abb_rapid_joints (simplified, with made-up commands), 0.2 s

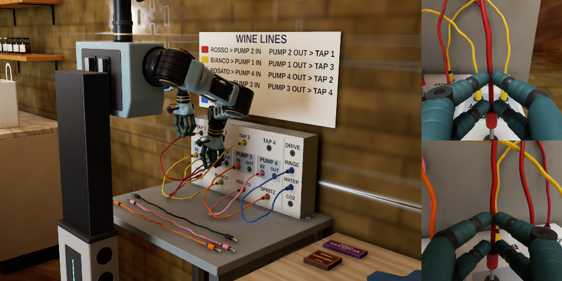R joints 65 11 -94 72 72 -63 -27, 479 39 150, 4 21 -98, -1 98 21, 1, tips 19 -7 132, 19 10 132, -19 10 132, -19 -8 132. L joints 47 42 -52 102 59 -99 -44, 478 203 256, 4 0 -100, 0 100 0, 0, tips 19 6 132, 19 -10 132, -19 -10 131, -19 9 132. Torso joints 932. Base. Camera -831 -1365 663, 67 72 -21, 73 -68 1
T_ROB_R: MoveAbsJ [65.3,10.8,-93.5,71.9,72.0,-63.4,-26.6], v10, fine, tool0;
T_ROB_R: g_MoveTo 0.7;
T_ROB_R: Set_thumb [19.0,-7.1,132.3];
T_ROB_R: Set_index [18.6,9.8,132.0];
T_ROB_R: Set_middle [-18.6,10.5,131.6];
T_ROB_R: Set_ring [-18.6,-8.4,131.7];
T_ROB_L: MoveAbsJ [47.1,42.0,-52.4,101.8,59.1,-99.3,-43.9], v10, fine, tool0;
T_ROB_L: g_MoveTo 0.4;
T_ROB_L: Set_thumb [19.1,6.4,132.1];
T_ROB_L: Set_index [18.6,-10.1,132.1];
T_ROB_L: Set_middle [-18.6,-9.6,131.3];
T_ROB_L: Set_ring [-18.6,8.9,131.8];
Set_torso [931.9];
Set_base [0.0,0.0,0.0];

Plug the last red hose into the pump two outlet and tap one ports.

T_ROB_R: MoveAbsJ [65.2,9.4,-92.7,68.1,73.4,-63.3,-29.5], v80, fine, tool0;
T_ROB_R: g_MoveTo 0.0;
T_ROB_R: Set_thumb [19.0,1.0,129.1];
T_ROB_R: Set_index [18.6,-0.7,127.8];
T_ROB_R: Set_middle [-18.6,1.4,128.3];
T_ROB_R: Set_ring [-18.6,0.2,128.3];
T_ROB_L: MoveAbsJ [48.3,40.4,-52.8,98.5,58.7,-98.9,-45.8], v80, fine, tool0;
T_ROB_L: g_MoveTo 0.0;
T_ROB_L: Set_thumb [19.1,-1.6,128.3];
T_ROB_L: Set_index [18.6,1.0,127.3];
T_ROB_L: Set_middle [-18.6,-0.5,127.3];
T_ROB_L: Set_ring [-18.6,-1.2,127.8];
Set_base [-0.1,0.0,0.0];
